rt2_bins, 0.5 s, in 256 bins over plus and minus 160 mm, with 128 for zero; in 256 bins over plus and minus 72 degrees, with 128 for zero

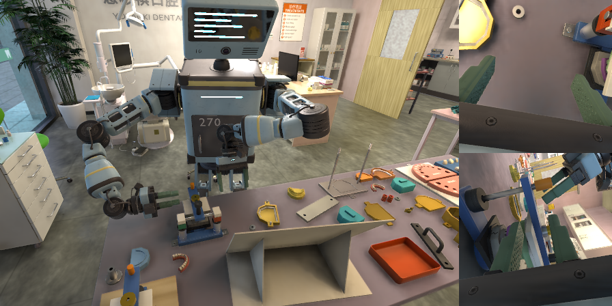R 369 -175 106, -25 97 1, 0 -1 100, 32. L 335 46 132, 41 11 -91, 25 -97 0, 92. Base. Camera 1057 -15 678, -87 5 -48, 4 100 2

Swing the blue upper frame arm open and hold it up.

0 123 140 126 128 128 128 182 128 128 128 128 128 128 42 128 128 128
